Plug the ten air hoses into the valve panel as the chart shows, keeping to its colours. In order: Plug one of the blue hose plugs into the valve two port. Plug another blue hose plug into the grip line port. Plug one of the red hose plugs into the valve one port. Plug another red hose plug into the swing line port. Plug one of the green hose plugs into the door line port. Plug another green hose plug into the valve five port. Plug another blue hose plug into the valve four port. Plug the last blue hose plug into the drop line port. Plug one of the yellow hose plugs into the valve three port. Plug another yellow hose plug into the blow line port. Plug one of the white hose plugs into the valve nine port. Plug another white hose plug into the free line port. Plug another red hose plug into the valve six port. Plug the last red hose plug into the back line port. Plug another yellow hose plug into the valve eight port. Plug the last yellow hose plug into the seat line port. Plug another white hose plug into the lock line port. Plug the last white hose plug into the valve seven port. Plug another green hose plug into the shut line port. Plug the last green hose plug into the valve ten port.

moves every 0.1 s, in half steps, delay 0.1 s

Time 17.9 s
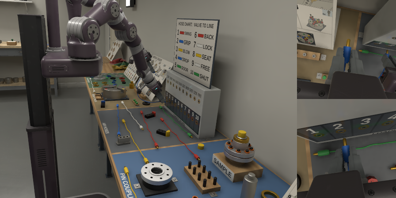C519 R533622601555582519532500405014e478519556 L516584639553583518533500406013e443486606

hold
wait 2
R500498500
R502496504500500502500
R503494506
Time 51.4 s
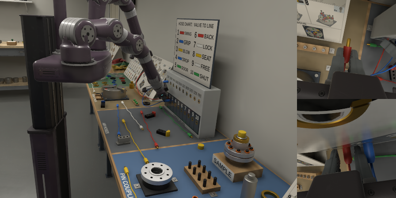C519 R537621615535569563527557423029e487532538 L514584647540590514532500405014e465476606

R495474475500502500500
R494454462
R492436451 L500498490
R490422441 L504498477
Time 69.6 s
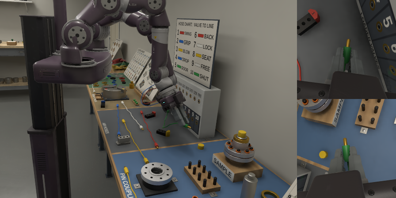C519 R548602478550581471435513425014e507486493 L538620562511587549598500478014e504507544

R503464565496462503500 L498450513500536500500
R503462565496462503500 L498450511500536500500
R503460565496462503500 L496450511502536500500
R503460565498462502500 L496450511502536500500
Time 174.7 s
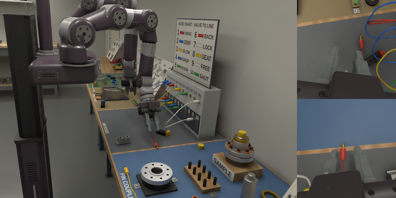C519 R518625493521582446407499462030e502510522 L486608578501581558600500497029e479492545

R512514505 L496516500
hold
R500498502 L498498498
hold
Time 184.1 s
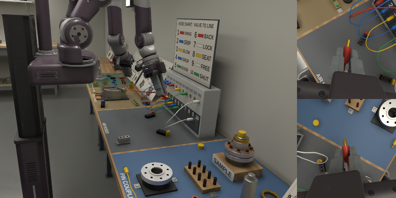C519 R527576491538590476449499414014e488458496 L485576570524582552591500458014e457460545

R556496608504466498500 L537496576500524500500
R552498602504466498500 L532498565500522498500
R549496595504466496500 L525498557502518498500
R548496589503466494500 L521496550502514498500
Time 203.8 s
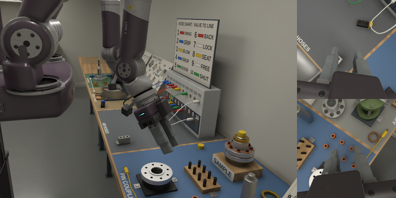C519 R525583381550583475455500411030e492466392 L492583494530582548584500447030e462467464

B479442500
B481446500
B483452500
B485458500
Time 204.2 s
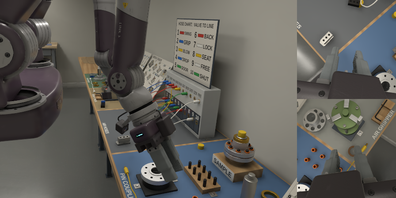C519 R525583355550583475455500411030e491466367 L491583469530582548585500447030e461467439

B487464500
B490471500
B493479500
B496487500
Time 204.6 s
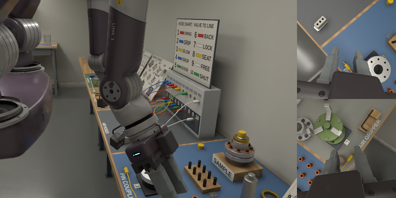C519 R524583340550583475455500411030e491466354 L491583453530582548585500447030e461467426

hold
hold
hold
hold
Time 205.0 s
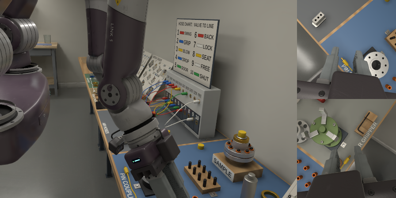C519 R525583338550583475455500411030e491466352 L491583452530583548585500447030e461467425

hold
hold
hold
hold
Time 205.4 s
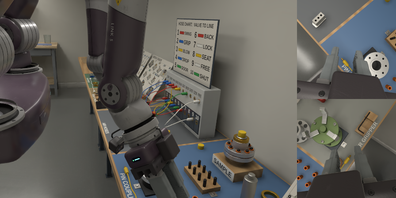C519 R525583338550583475455500411030e491466352 L491583451530582548584500447030e461467425

hold
R496506504500504500500 L498506500500496500500
R493514505500510500500 L499516494500492500500
R491524513500520500500 L502524484500486500500
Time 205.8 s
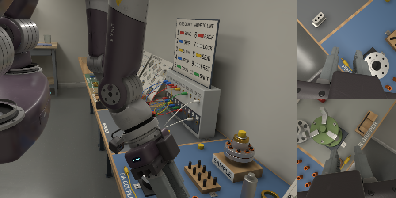C519 R524584339549583474453500412030e492467354 L491584451529583548586500448030e463468424

R488530523500526500500 L502528478500478500500
R485532531498530498500 L505530472500474498500
R483532533498534498500 L505532470500474498500
R483538527500534500500 L502538476500474500500
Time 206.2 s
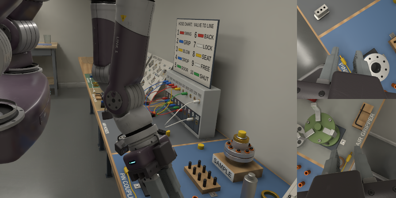C519 R522590344544582464436500423030e494475366 L492590446521582553593500463030e469475417

R486544519500534500500 L498546484500472500500
R489554509500534500500 L497556490500470500500
R492560503500534500500 L497560494500470500500
R492562501500534500500 L496564498500470500500
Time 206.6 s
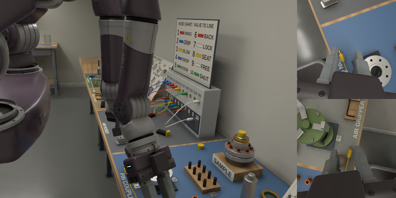C519 R520601347533582454419500442030e499486374 L492601443509582556599500483030e476487412

R492562501500534498500 L496564498500470498500
R492564501500532498500 L494564497500474498500
R492564501500528500500 L494564497498478500500
R494564501500518500500 L496566498498484500500
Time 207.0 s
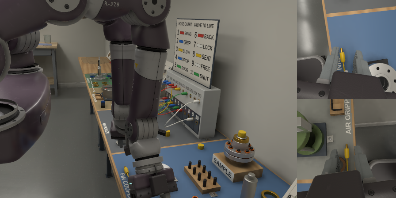C519 R519615347521582446407500463030e503501377 L492616443497582558600500504030e481501412

R496560502500510500500 L498562500500490498500
R496546500 L498548500500496498500
R498530500502502498500 L498532500
R498514500 L496514500
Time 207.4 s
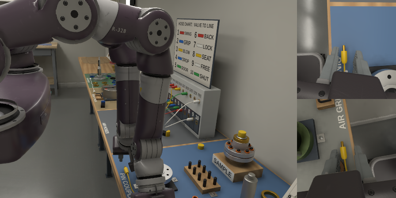C519 R518627347517582445404499470030e505511378 L492628443493582557599500511030e483512411

hold
L498498500
hold
hold
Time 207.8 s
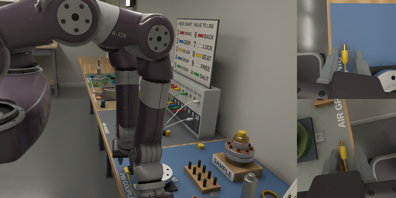C519 R518628347517582445404500471030e505512378 L491629443494582557599500511030e483513411

hold
R498498502
R500498502
hold
R498498500
hold
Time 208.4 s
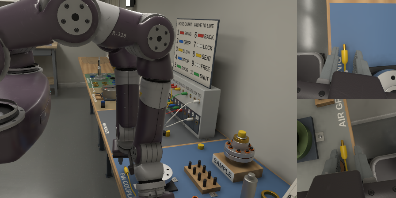C519 R518628347517582445404500471030e505511378 L491629443494582557599500511030e483513411

hold
R509504491500500500493
R520512482
R516520481500500502500
R507524491
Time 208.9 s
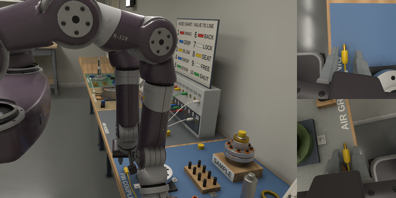C519 R521631344516582445404500471023e507514375 L491629442494582557599500511030e483513412

R502526498
R498524500
R494522499
R490518499
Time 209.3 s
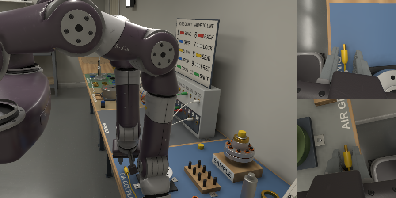C519 R521636344516582445404499471023e508520374 L491629443494582557599500511030e483513411

R486510501
R482502502
R487500507
R495500512
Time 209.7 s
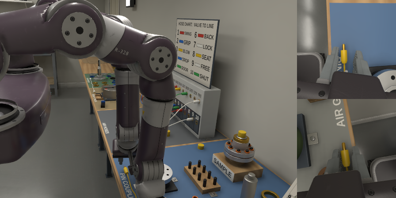C519 R519638345516582445404499471023e507521375 L491629442494582557599500511030e483513411

R499500510
R498502504
hold
hold
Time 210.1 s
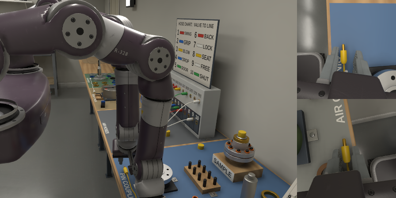C519 R519638346516582445404500471023e506522376 L491629443494582557599500511030e483513411

hold
R498500498500500500477
hold
hold
hold
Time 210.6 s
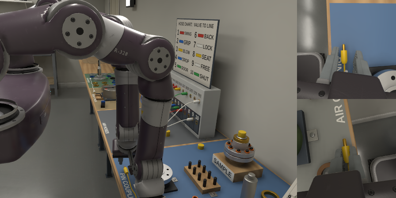C519 R519638346517582445404500471014e506522376 L491629443494582557599500511030e483513412

hold
hold
L498516498500498500500
L496532496
L496538496
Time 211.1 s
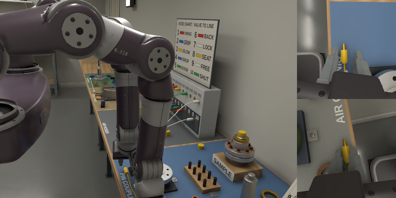C519 R519638346517582445404500471014e506522376 L491632442493582557599500512030e483516411

L496534498
L496526498
L498518500
L500510500
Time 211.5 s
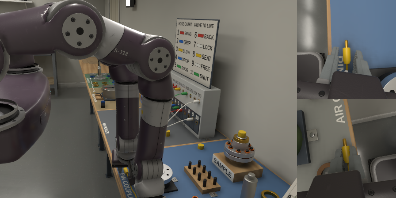C519 R519638346517582445404500471014e506522376 L491638442493582557599500512030e483522411

hold
hold
L498500500500500500471
hold
L498500500
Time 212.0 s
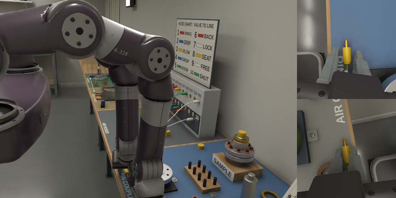C519 R519638346517582445404500471014e506522376 L491639442493582557599500512014e483523411

hold
hold
hold
R498484500 L498484500
R498466504500498500500 L498466500498502500500
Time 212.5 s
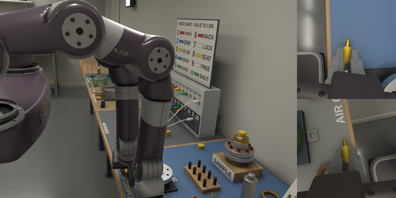C519 R519638346516582445404500471014e506521376 L491639442493582557599500512014e483522411

R499442512500492498500 L499442506500508500500
R500424522500486498500 L501426512500514500500
R503416536500478496500 L506418523500522500500
R505420549500470496500 L509418531500530502500
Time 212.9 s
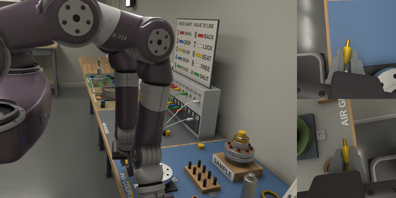C519 R520625349522582448407501463014e503506379 L492626443498582557600500504014e482507413

R509426557500466496500 L511422537502534500500
R510432563503464494500 L512430539502534500500
R509448571505464494500 L516442544500534500500
R508464581504462496500 L516456548500532500500
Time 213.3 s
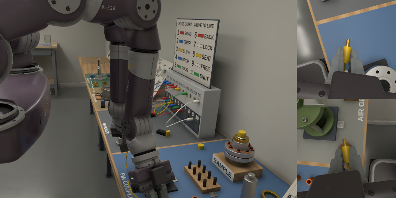C519 R522611362537582456419505441014e494493385 L495611451512582555598500479014e478492421

R509478591504462496500 L515470552500528500500
R509486597504462496500 L519478554500528500500
R509492599504462496500 L521480556500528500500
R509492599506462497500 L519480556502528498500
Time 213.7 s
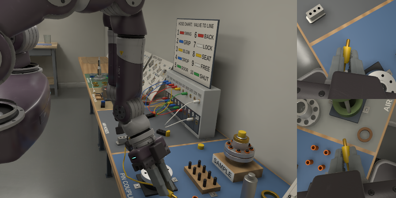C519 R524606381549582470438509422014e487491392 L500605462523583551591500458014e475487433

R509488599508462497500 L517476554500528498500
R507480597508462497500 L517470552500528500500
R505472595508462499500 L517462550500530500500
R507466595508462499500 L518458548500532500500
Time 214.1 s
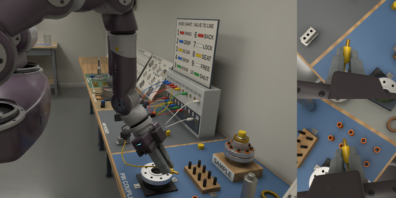C519 R526603402557581488462514408014e481488396 L504599474534583545580500440014e470482446

R507460593508462499500 L518454548500532498500
R505458591508462499500 L518452548500530498500
R503458591508462501500 L518450546500530500500
R505458593508462501500 L518450546500532500500
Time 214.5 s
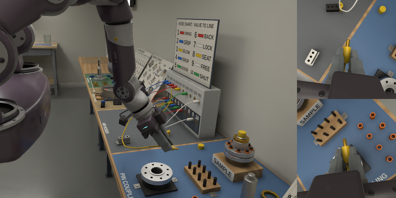C519 R527596422558581508488518402014e478483397 L508590485544583536564499423014e461475455

R505458591508462501500 L518450546500532500500
R503458591508462501500 L516452546500532500500
R502460587508464501500 L516452544500530500500
R503462579506468503500 L512458539500528500500
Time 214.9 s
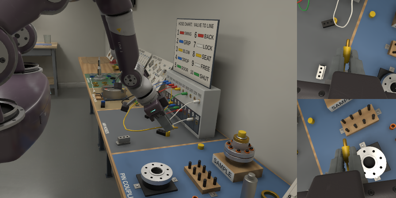C519 R528587441553580527515522404014e477481397 L512580495551583525545499411014e455469463

R502470560506476503500 L509468529500522500500
R502480540504482500500 L506478519500514500500
R500488518 L503486506500508500500
R500492502502496500500
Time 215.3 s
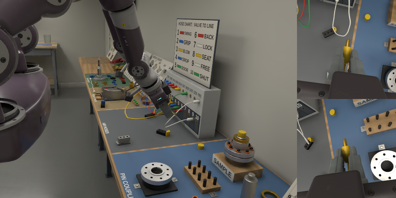C519 R528582453547580537530525408014e477480397 L514574502553583517532499405014e454466467

hold
hold
hold
hold
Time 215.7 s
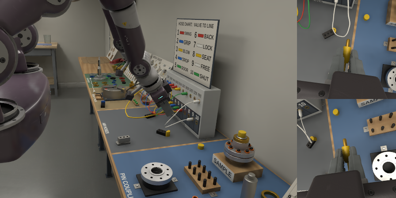C519 R529582453547580538531525408014e477480397 L514574502553583517531499405014e454466467

R498500496
L499498494
L499498494
hold
R498498496
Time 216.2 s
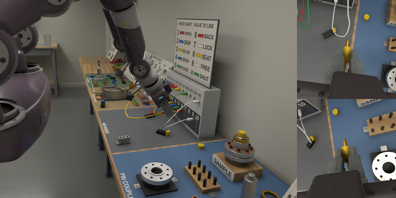C519 R529582453547580538531525408014e478480397 L514574501553583517531499405014e454466467

hold
B501502500
B506509500
B512518500
B519528500
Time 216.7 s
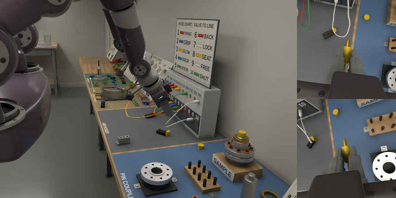C519 R529582455547580538531526408014e479480401 L514573503554583517531500405014e456467471

B525536500
B530544500
B533549500
B536554500
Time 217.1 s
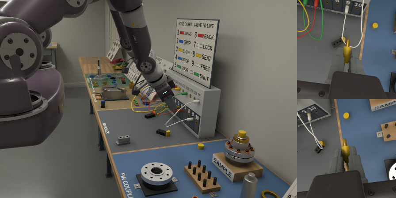C519 R535582474547580538531526408014e485480421 L520574523553583517531499405014e462467492

B537556500
B538556500
B537554500
B535551500
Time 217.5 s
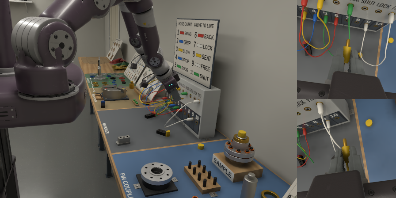C519 R542582502547580538531525408014e492480448 L528574550553583517531499405014e469467519

B531547499
B527541499
B522533500
B516523501
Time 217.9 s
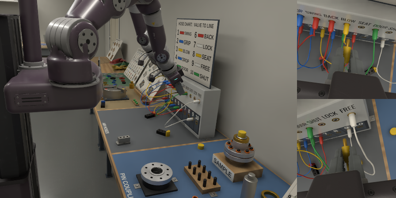C519 R549582524547580537530525408014e498480468 L534574572553583517531499405014e475466539

B509513500
hold
hold
hold
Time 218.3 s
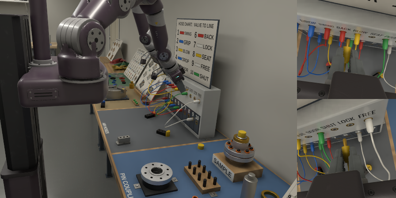C519 R550582529547580538530525408014e499480472 L536574577553583517531499405014e476466543

hold
hold
hold
hold
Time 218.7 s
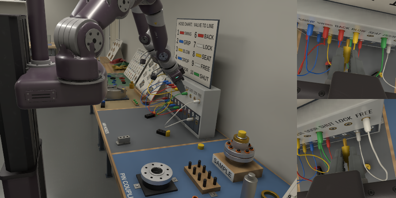C519 R550582529547580538530525408014e499480472 L536574577553583517531499405014e476467543

hold
hold
hold
hold
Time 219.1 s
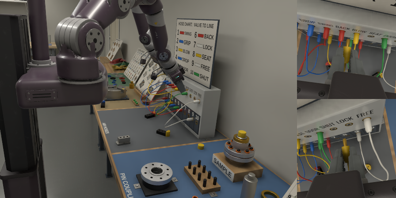C519 R550582529547580538530525408014e499480472 L536574577553583517531499405014e476466543

R500508500 L498500498
R502520504 L498502496
R503540510 L498508496502500500500
R504558516 L500512496
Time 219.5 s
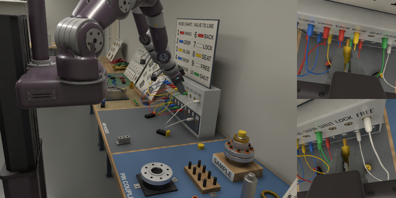C519 R551585530547580538530525408014e500484474 L536574577553583517531499405014e476467543

R506572521 L502518498
R506580525 L502520498
R506584525 L502522498
R506582525 L504522498
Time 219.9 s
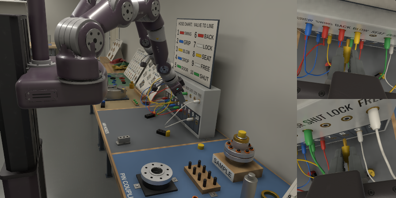C519 R552602535547580537530525408014e502501480 L536579577553583517531500405014e478471544

R506578525 L504520498
R504572522 L502518498
R502554516 L500512498
R501534512 L500508498
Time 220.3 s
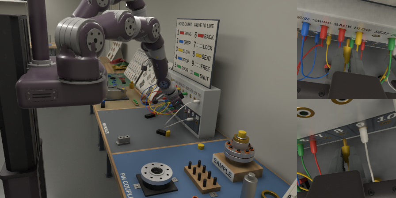C519 R553618540547580537530525408014e503518482 L537584577553583517531500405014e480475545

R499516506
R500504500
R498498496502500500500
R498496496
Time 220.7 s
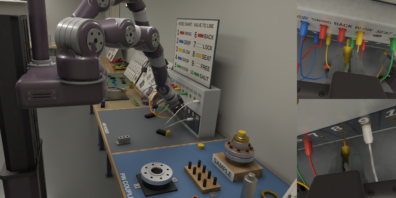C519 R554622541547580538530525408014e503521482 L538584578553583517531500405014e480475546

hold
hold
R502496496
R506496499
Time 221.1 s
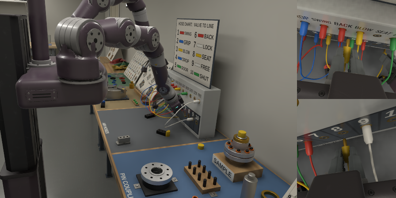C519 R554621541547580538530526408014e503521482 L538584578553583517531500405014e480475546

R508496499 L498498496
R508496501
R508498499
R510498499
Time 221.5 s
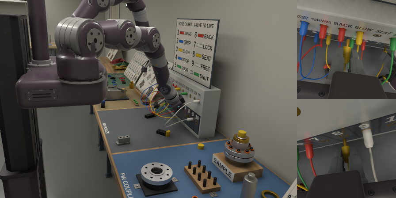C519 R556621542547580538530526408014e504522482 L538584578553583517531500405014e480475545

R510496501
R508496501
R510494499
R514494501
